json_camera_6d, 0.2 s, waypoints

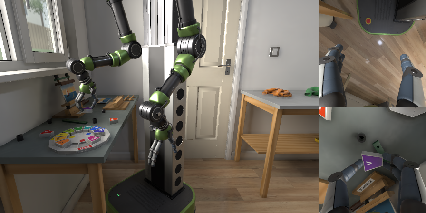R -410 8 986, -15 96 22, -68 6 -73, 42, tips 0 -29 145, 12 30 146, -12 30 146. L 19 222 791, 0 96 26, 74 -18 65, 126, tips 0 75 145, 12 -74 147, -12 -74 147. Base. Camera 1089, -1 -96 -26
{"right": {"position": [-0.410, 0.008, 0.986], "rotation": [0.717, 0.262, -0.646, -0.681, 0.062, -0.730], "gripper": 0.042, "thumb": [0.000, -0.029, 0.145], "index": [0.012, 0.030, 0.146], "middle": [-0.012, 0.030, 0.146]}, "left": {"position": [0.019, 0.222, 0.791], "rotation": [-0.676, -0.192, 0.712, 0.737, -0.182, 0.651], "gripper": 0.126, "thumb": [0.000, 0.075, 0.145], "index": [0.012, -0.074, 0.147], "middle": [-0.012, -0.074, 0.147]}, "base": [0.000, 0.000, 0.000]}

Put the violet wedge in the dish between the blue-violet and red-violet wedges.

{"right": {"position": [-0.336, -0.010, 0.941], "rotation": [0.435, 0.138, -0.890, -0.887, -0.102, -0.449], "gripper": 0.027, "thumb": [0.000, -0.020, 0.143], "index": [0.012, 0.022, 0.145], "middle": [-0.012, 0.022, 0.145]}, "left": {"position": [0.020, 0.222, 0.791], "rotation": [-0.676, -0.192, 0.712, 0.737, -0.182, 0.651], "gripper": 0.126, "thumb": [0.000, 0.075, 0.145], "index": [0.012, -0.074, 0.147], "middle": [-0.012, -0.074, 0.147]}, "base": [0.000, 0.000, 0.000]}
